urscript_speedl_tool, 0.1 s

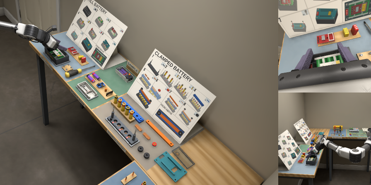R -292 1034 1396, 59 64 50, 64 0 -77, 71. Base. Camera 1111, 12 69 72, 99 -17 0

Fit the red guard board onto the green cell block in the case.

speedl(in_tool([0.105, -0.022, 0.135, -0.07, -0.36, 0.03]), a=5)
rq_move(182)
set_base([0.000, 0.000, 0.00])
